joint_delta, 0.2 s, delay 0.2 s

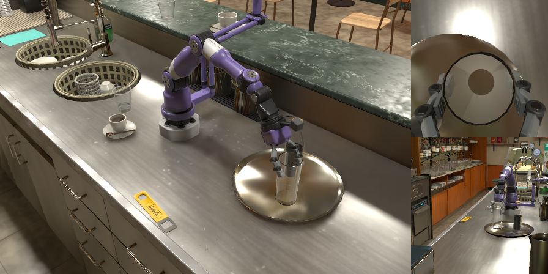R joints 4 37 75 0 33 0, 517 -34 137, 57 -4 -82, -7 -100 0, 62. Camera 998 -745 820, -62 54 -57, 67 74 -3

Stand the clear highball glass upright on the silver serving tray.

R501511511499478500490
